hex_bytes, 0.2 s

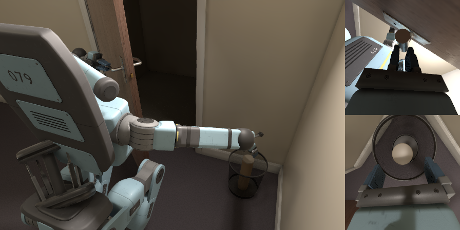R 434 1139 1042, 33 92 20, 52 0 -85, 94. L -372 537 1103, 88 23 -42, 32 -93 17, 17. Camera 1558, -3 62 78, 100 5 0

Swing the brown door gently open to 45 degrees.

8008018008008008000008018008007FA7ED808645
